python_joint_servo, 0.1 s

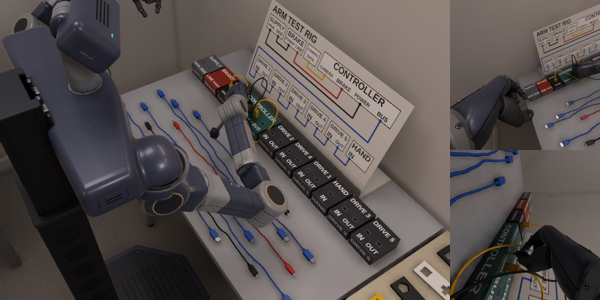R joints 9 55 -79 83 23 -40 -22, 551 147 77, 74 6 -67, 0 100 9, 0, tips 15 36 124, 16 58 126, 7 45 63, -10 43 56, -22 42 51. L joints 98 87 -55 87 108 -90 1, 379 462 312, 0 -34 -94, -100 -1 0, 15, tips 15 -26 124, 15 -68 125, 6 -44 74, -10 -41 66, -22 -39 59. Torso joints 536. Base. Camera -115 -774 1117, 35 57 -74, 85 -53 0
right.servo_j([0.151, 0.953, -1.379, 1.452, 0.395, -0.690, -0.385])
right.gripper.move(0.000)
right.move_thumb(0.015, 0.036, 0.124)
right.move_index(0.016, 0.058, 0.126)
right.move_middle(0.007, 0.045, 0.063)
right.move_ring(-0.010, 0.043, 0.056)
right.move_little(-0.022, 0.042, 0.051)
left.servo_j([1.718, 1.516, -0.953, 1.521, 1.886, -1.575, 0.010])
left.gripper.move(0.015)
left.move_thumb(0.015, -0.026, 0.124)
left.move_index(0.015, -0.068, 0.125)
left.move_middle(0.006, -0.044, 0.074)
left.move_ring(-0.010, -0.041, 0.066)
left.move_little(-0.022, -0.039, 0.059)
torso.move(0.536)
base.move(0.000, 0.000, 0.000)

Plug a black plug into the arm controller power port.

right.servo_j([0.123, 0.962, -1.367, 1.429, 0.396, -0.688, -0.379])
right.move_thumb(0.019, 0.063, 0.112)
right.move_index(0.021, 0.032, 0.113)
right.move_little(-0.021, 0.041, 0.052)
left.move_thumb(0.015, -0.025, 0.124)
left.move_ring(-0.010, -0.041, 0.065)
left.move_little(-0.021, -0.039, 0.059)
